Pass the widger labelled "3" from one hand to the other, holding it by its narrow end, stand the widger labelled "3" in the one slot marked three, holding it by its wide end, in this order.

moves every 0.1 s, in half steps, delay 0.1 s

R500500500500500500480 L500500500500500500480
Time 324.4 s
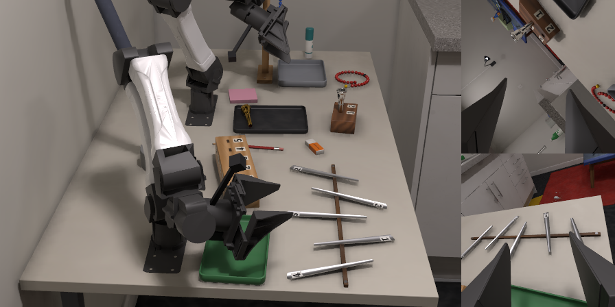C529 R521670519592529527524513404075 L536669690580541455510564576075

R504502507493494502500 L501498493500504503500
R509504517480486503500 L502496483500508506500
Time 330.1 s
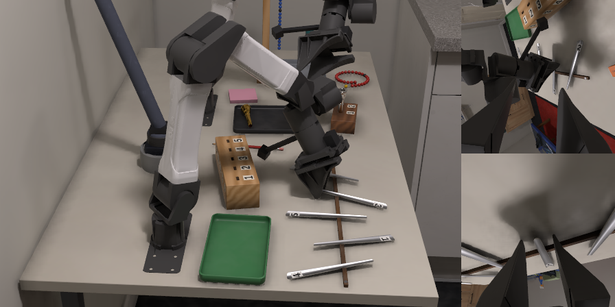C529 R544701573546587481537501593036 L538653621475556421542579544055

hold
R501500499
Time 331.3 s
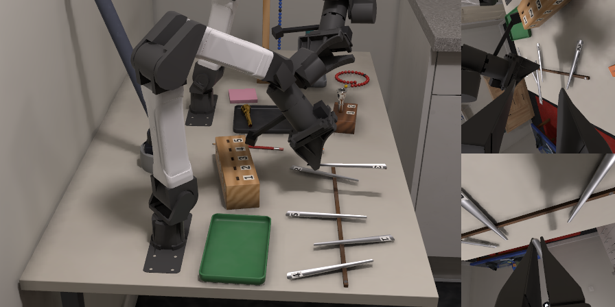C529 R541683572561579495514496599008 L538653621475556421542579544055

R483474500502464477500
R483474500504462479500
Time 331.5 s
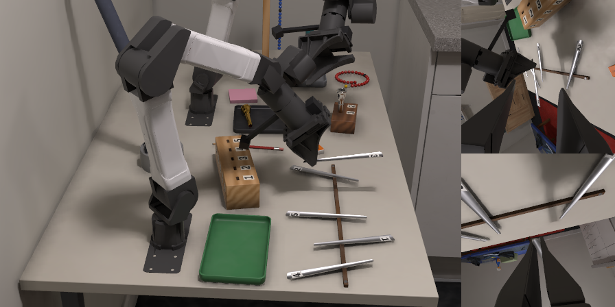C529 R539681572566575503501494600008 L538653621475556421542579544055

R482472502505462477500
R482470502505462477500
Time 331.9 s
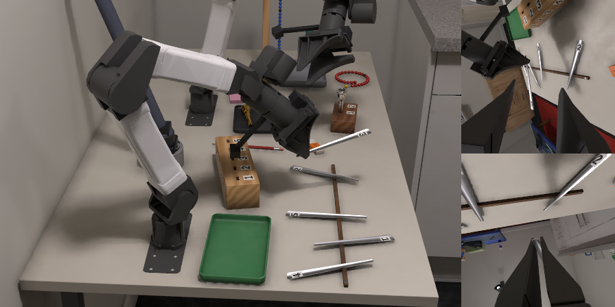C529 R536676572573565522477493597008 L538653621475556421542579544055

R480472501502462477500
R482472502505462477500
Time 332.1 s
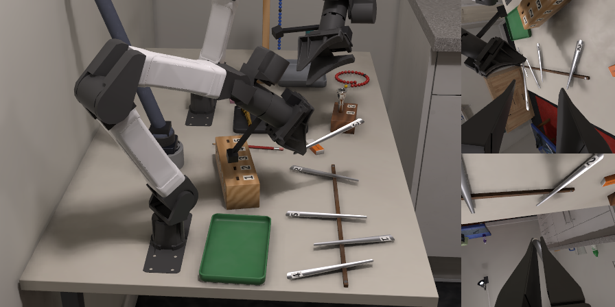C529 R534674572574560531465495594008 L538653621475556421542579544055

R482472502505464477500 L498496496
R482472502505464477500 L501482476
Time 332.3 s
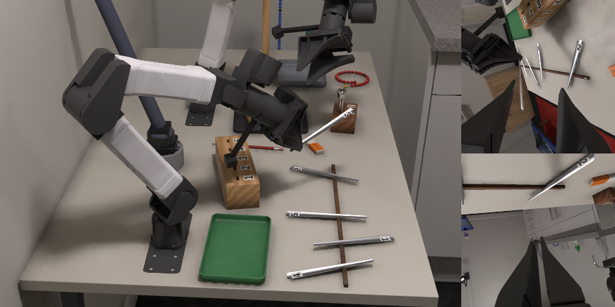C529 R532671572574554540454497589008 L538653621475556421542579544055

R480472501502464477500 L504466452
R480472501502462477500 L505452431
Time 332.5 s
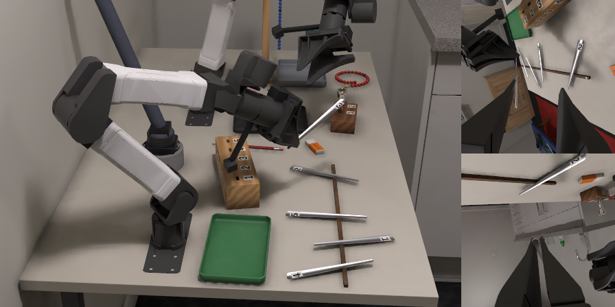C529 R530669572572549549444499583008 L538652620475556421542580543055

R480472501504464479500 L507448423
R483474500504468482500 L508450425
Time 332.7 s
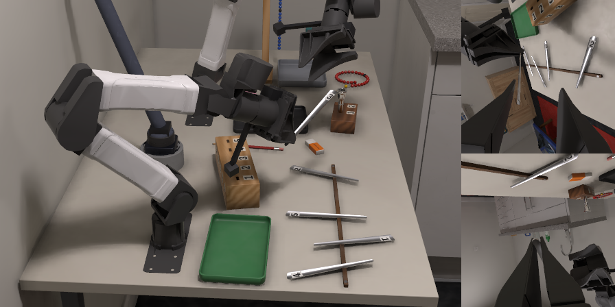C529 R528667572569544558435503576008 L538648614474556421542580543055

R483478500502472483500 L511456430
R486484500502478486500 L508466445
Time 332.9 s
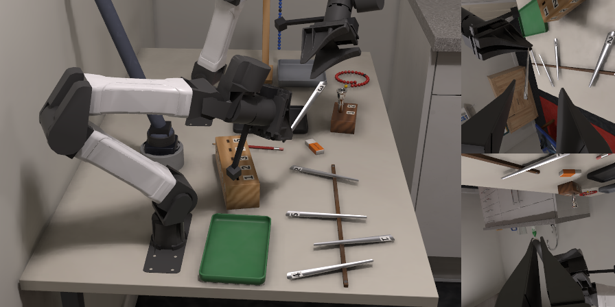C529 R526664572565539566427506568008 L539643607474555421542580542055

R487488499501482490500 L506474456
R493492499501488493500 L501486473
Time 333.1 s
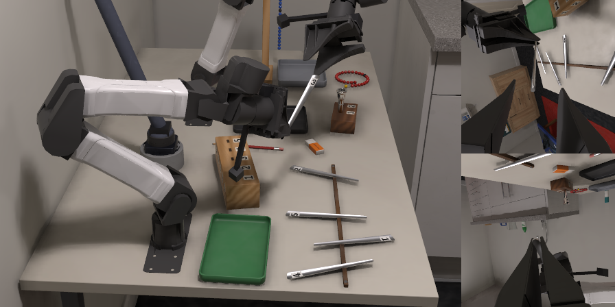C529 R525662572562535571423509563008 L540639601474555421542580542055

hold
R497500500 L500500497
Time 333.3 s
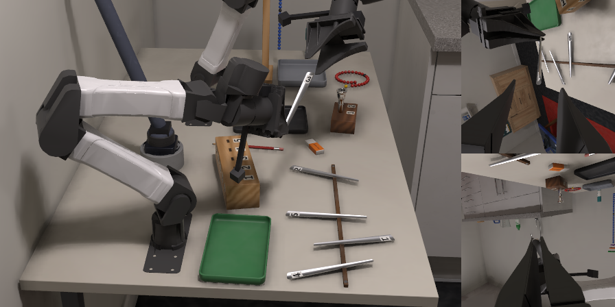C529 R524661572559533573420511560008 L540637598474555421543580542055

hold
hold
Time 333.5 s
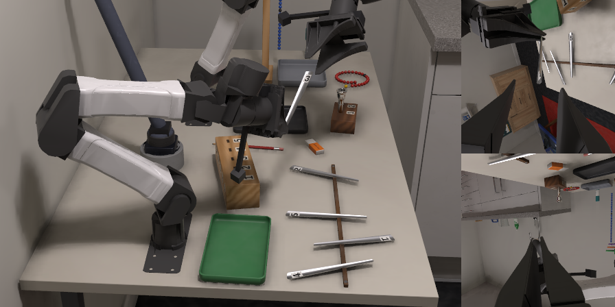C529 R524661572559533574420511559008 L540637598474555421543580542055

L493514493504500507475
L484526482504500510500
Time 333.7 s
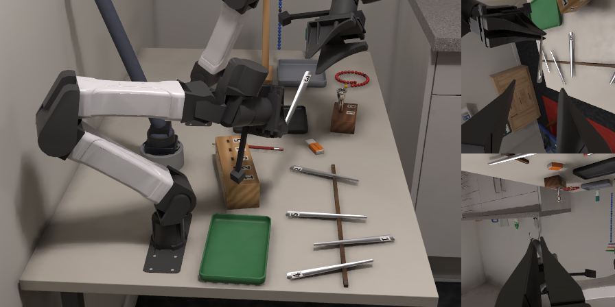C529 R524661572559533574420511559008 L540637598474555421543580542055

L481532474504498510500
L479530469
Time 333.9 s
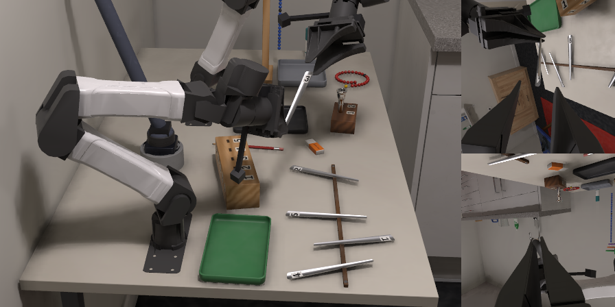C529 R524661572559533574420511559008 L538639596472556422540581543031

L482524472
L485518478500500500500
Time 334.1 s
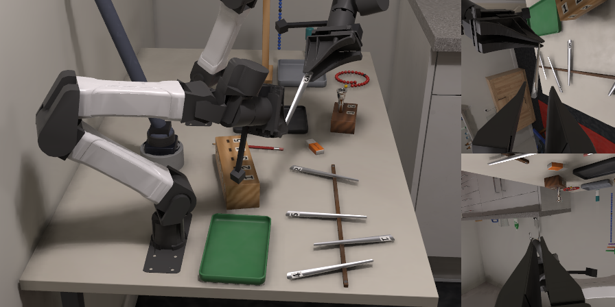C529 R524661572559533574420511559008 L536642593471556422538581544030

L491510486
L497504494
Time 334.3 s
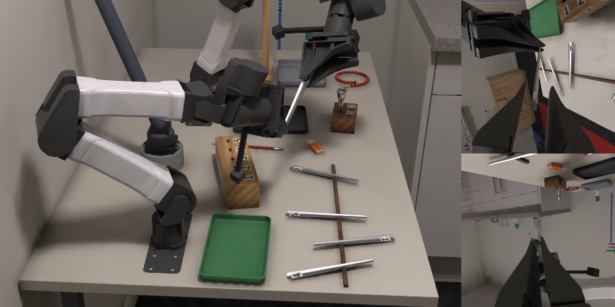C529 R524661572559533574420511559008 L535644591471555422538582544030

hold
hold
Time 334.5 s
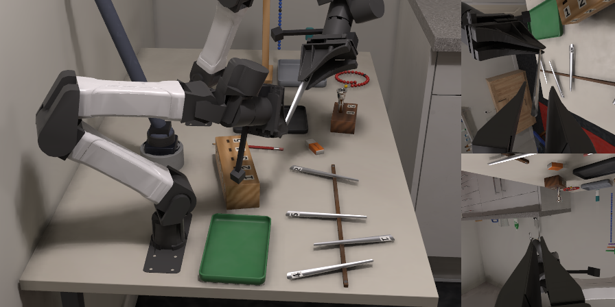C529 R524661572559533574420511559008 L534644590471555422538582544030

L500500500501498499470
hold
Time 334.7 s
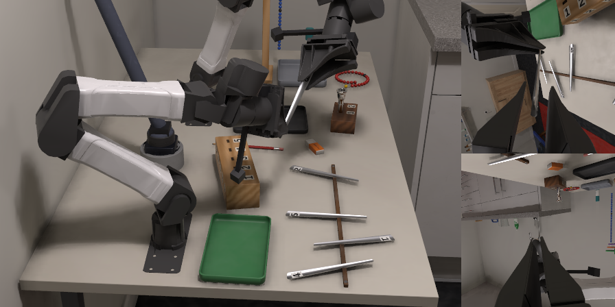C529 R524661572559533574420511559008 L534644590471555422538582544026

L503500500
hold
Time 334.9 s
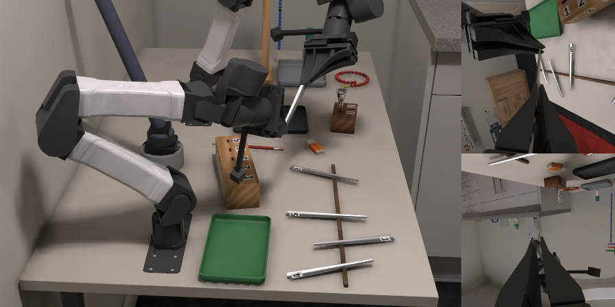C529 R524661572559533574420511559008 L534645591471556422538581544004

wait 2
R500500500500500500540
R500500500500500500540
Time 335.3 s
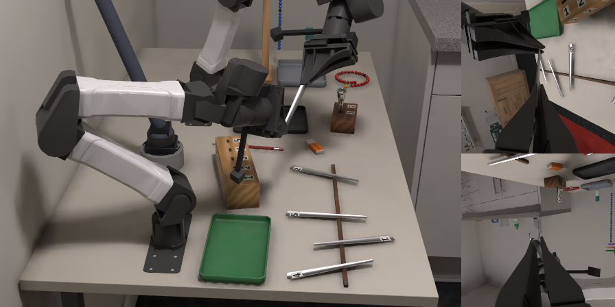C529 R524661572559533574420511559008 L534645591471556422538581544004

R500500500499500499540
R500500500499500499522
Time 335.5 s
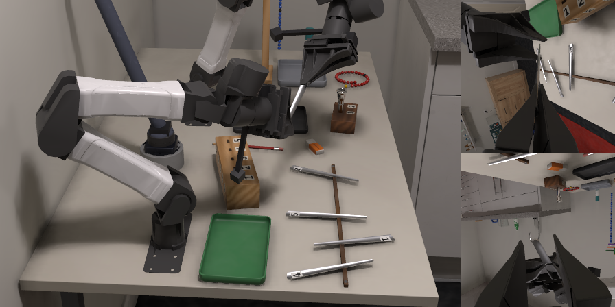C529 R524661572559533574420511559047 L534645591471556422538581544004

hold
R500500500500500500500
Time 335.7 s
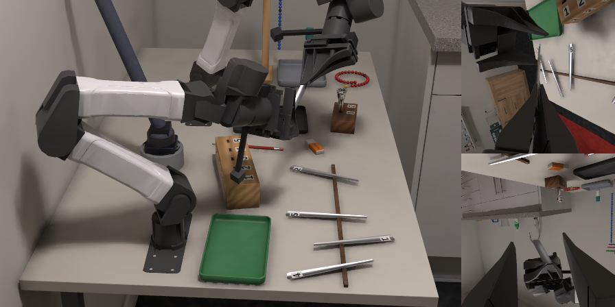C529 R524661572559533574420511559060 L534645591471556422538581544004

R493494490499500501500
R478484471499500504500
R469484460496500513500 L494500500501502496500
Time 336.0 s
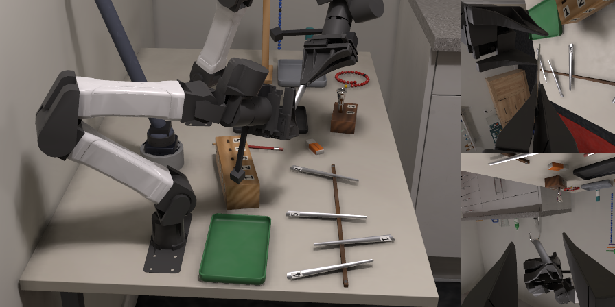C529 R524661571559533573420511559060 L534645591471556422538581544004

R469496457494502524500 L484500502505508489500
R474510464490504534500 L472500504509514481500
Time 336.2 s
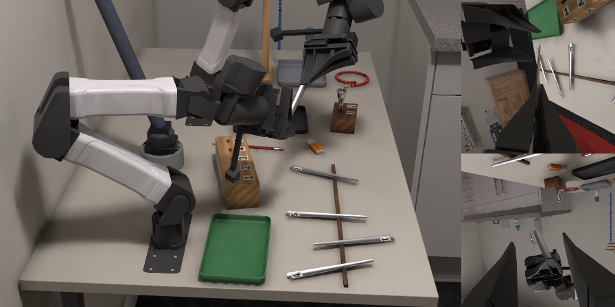C529 R521659568558536573420509559060 L534645590471556422539581544004

R478516471490504537500 L462500505514520477500
R482522475490504540500 L456502505515522473500
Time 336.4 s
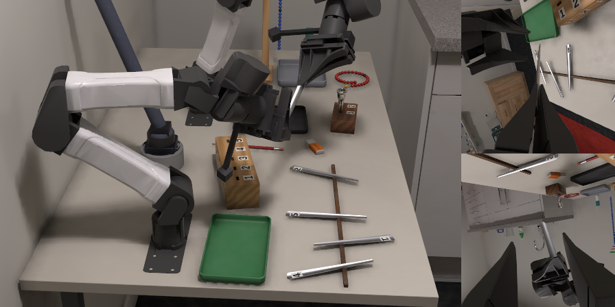C529 R519660564555544571420503561060 L532645591471560425545578544004

R485526475490506543500 L453502505515524470500
R485526475488506541500 L455504507515526470500
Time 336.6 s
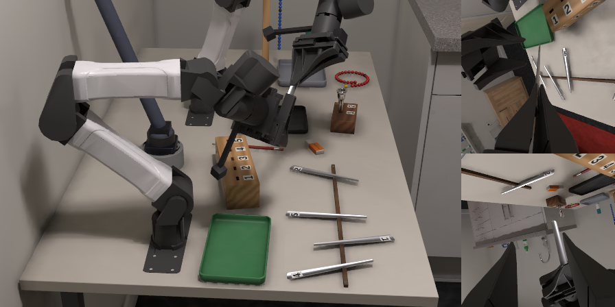C529 R517662562550553568422495562060 L528645591471565430554571544004

R485526475488506541500 L455504507516526468500
R485526475488506541500 L456504508518524470500
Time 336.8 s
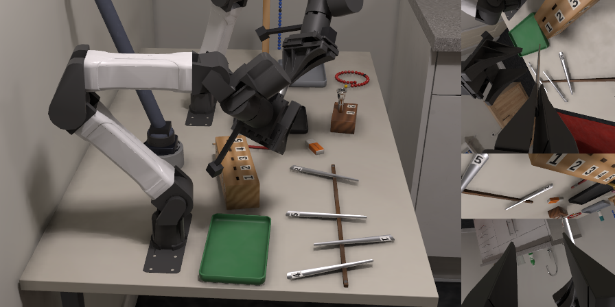C529 R516665559544562565424486564060 L524646591472571435564564543004

R487524476490506540500 L456502508516524471500
R487524473487506540500 L455502507516524471500
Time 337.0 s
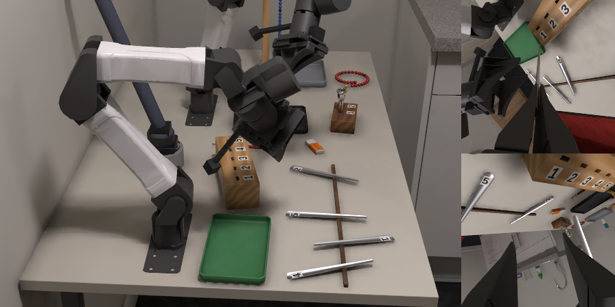C529 R514667557536569562428478566060 L520646592475577441573555541004

R487524473487504540500 L455502507515526470500
R487524473488504538500 L456502508516526468500
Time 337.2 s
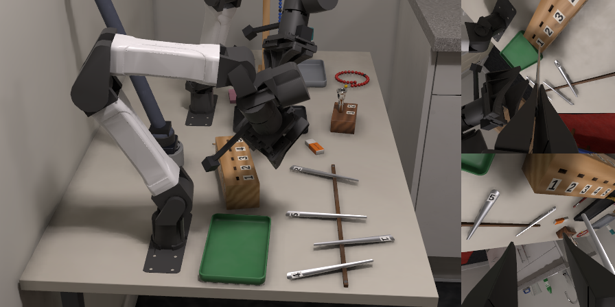C529 R513669555528576559433471568060 L515647592478582447581546537004

R485522475488506538500 L455502510516526468500
R487520476488506536500 L458502510516524471500
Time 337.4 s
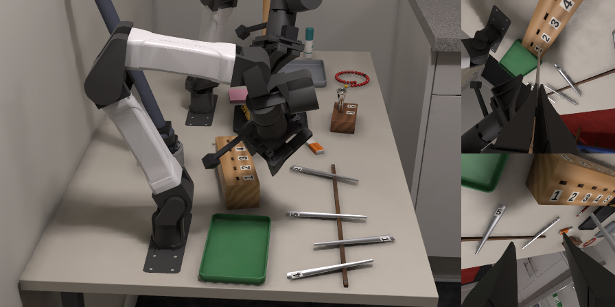C529 R512671553518581556438466570060 L511647593482586453588536532004

R488518480491504533500 L459502508515522473500
R490516482492504528500 L462502508515522473500
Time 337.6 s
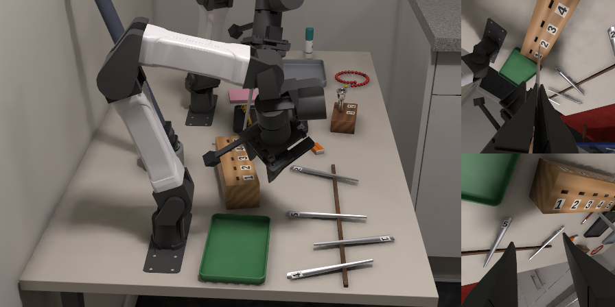C529 R511673551510584553443461573060 L507647594487590459593526526004

R493512485493502521500 L465500508512520476500
R494508489495502514500 L472500506511518480500
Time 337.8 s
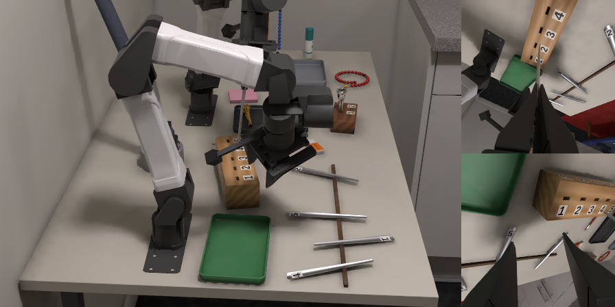C529 R510675549502586551448457574060 L504648594492593464596516521004

L476498505508514483500
R500502497 L483498506507510487500
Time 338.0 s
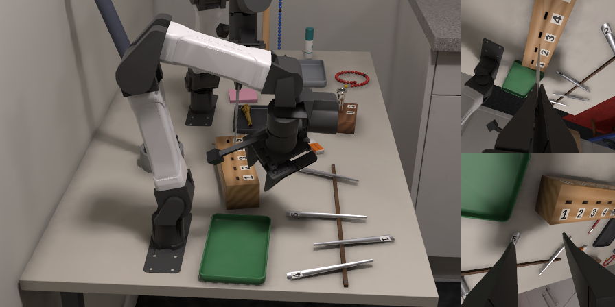C529 R509676548498587550451456575060 L501648594497594467598509516004

R501500499499500501500
L497498503
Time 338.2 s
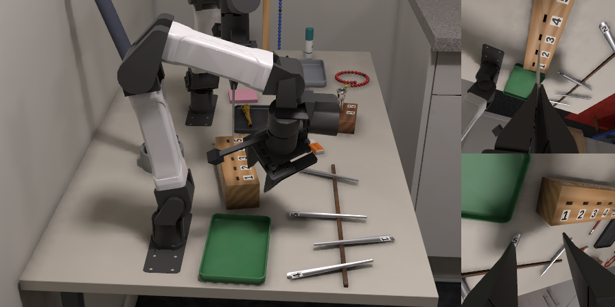C529 R509676548497587549451456575060 L499648595500595469599504512004

hold
hold
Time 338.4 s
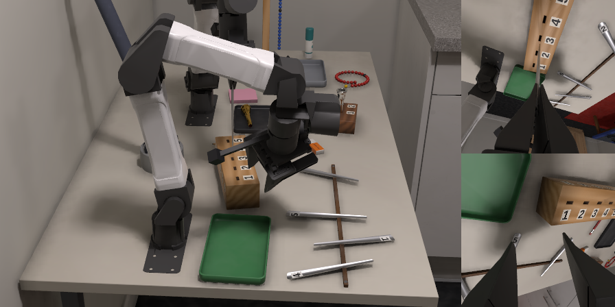C529 R509676548497587549451456575060 L498648595500595470599503512004

L503514497504500501500
L504528493507502501500
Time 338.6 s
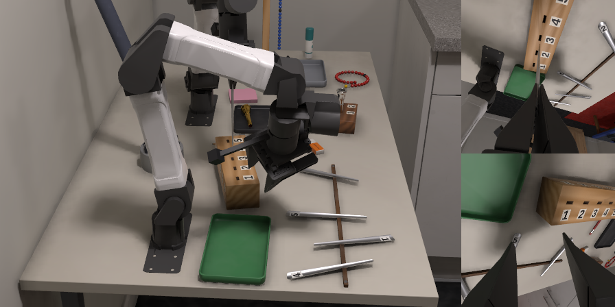C529 R509676548497587549451456575060 L498648595500595470599504512004

L504534490510502501500
L504530490507502501500
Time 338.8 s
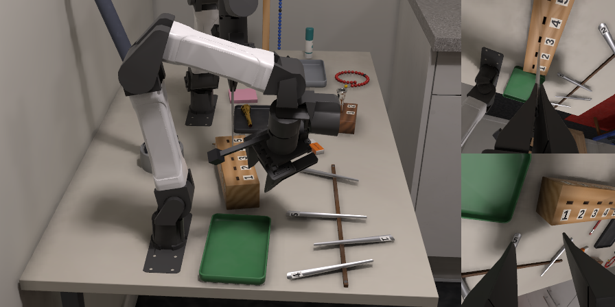C529 R509676548497587549451456575060 L499650594500596472599504512004

L503520491
hold
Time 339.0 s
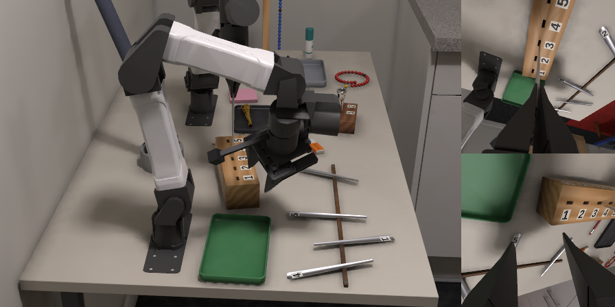C529 R509676548497587549451456575060 L499653594499597475599504512004

L503504497500500500500
hold
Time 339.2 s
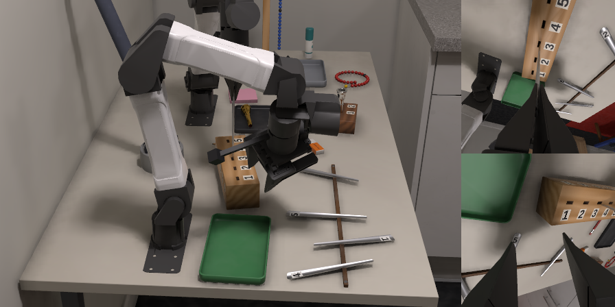C529 R509676548497587549451456575060 L499654593499597475599504512004

L500502497
L498502496
L497502494
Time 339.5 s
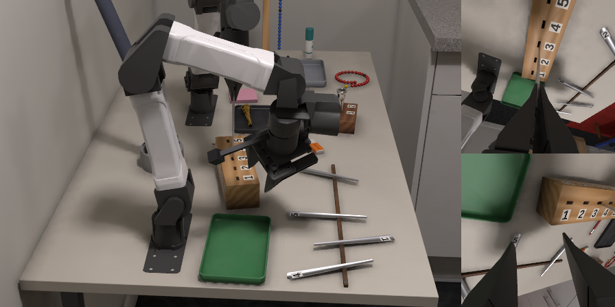C529 R509676548497587549451456575060 L499654593499597475599504511004

L500508494500502500500
L501512493503500500500
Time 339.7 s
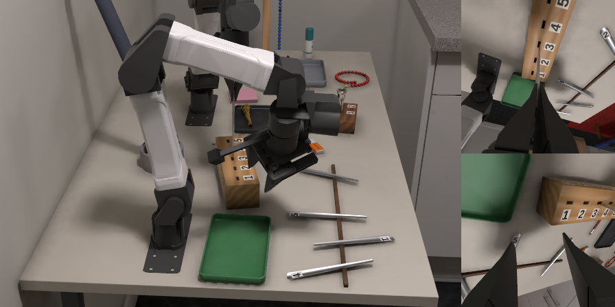C529 R509676548497587549451456575060 L499654593499597475599504511004

L501518493504500501500
L501516493
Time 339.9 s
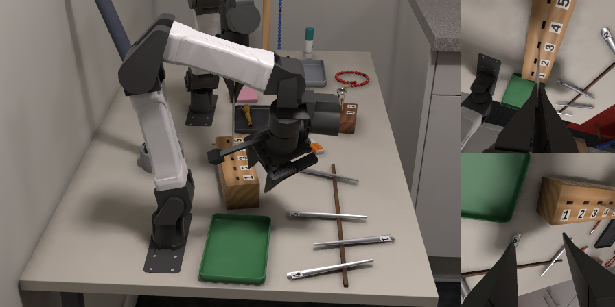C529 R509676548497587549451456575060 L499655592498597476599504511004

L501510496
L500506497
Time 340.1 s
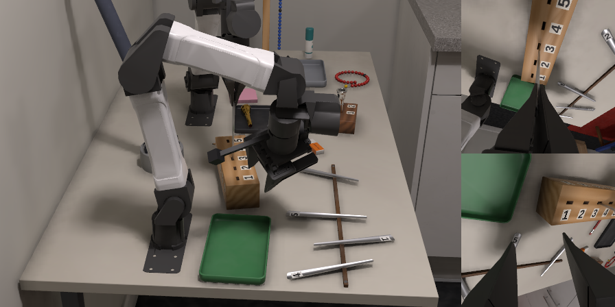C529 R509676548497587549451456575060 L499656592498597477599505511004

hold
L500502497500500500500
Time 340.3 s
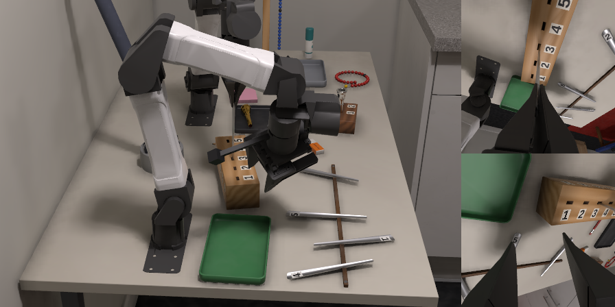C529 R509676548497587549451456575060 L499657592498597477599505511004

hold
hold
L497514494504500498500
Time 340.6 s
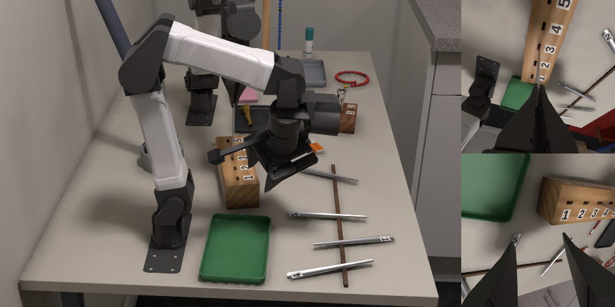C529 R509676548497587549451456575060 L499657592498597477599505511004

L494528492507500496500
L494540492507500496500
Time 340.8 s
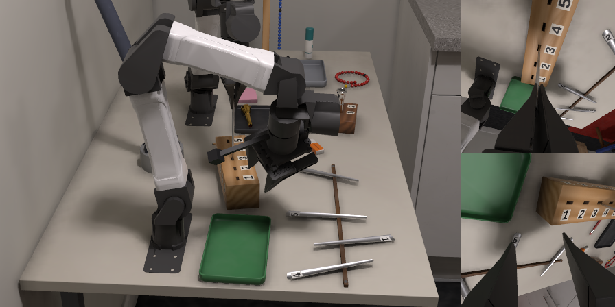C529 R509676548497587549451456575060 L498658592499598479599504511004

L497544492506500497500
L500540494504500498500
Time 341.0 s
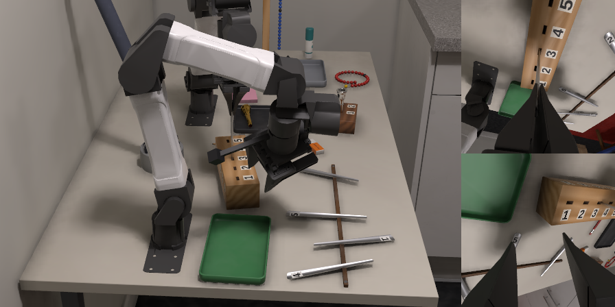C529 R509676548497587549451456575060 L498662591500598481599502510004

L501532496
L500520497
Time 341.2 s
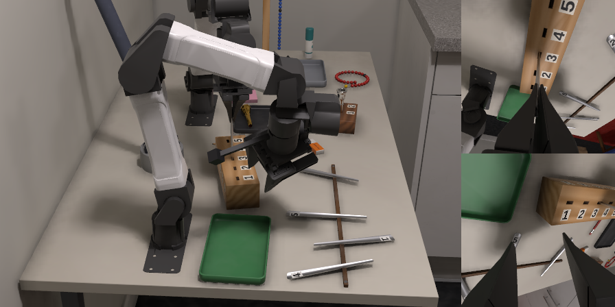C529 R509676548497587549451456575060 L498665591500598482599502510004

hold
hold
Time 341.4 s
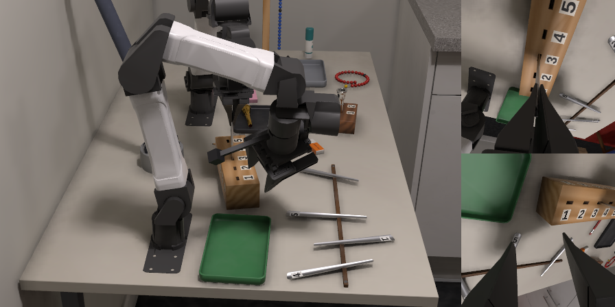C529 R509676548497587549451456575060 L497667590500598482599502510004

L501504499500498500540
L501504499500498500540
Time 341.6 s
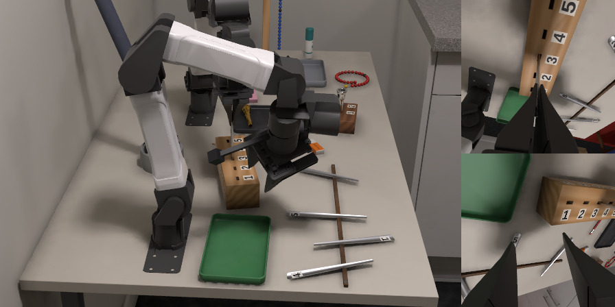C529 R509676548497587549451456575060 L498667590500598482599502510004

L500504497500500500540
hold
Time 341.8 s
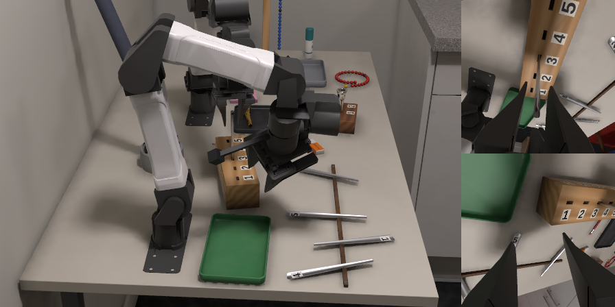C529 R509676548497587549451456575060 L497667591500598483599502510038

hold
hold
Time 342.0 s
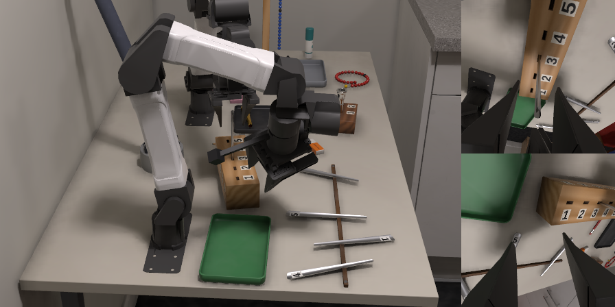C529 R509676548497587549451456575060 L497667591500599483599502510046

L500492506496498499500
L498474523491498497500
L495456543483500498500
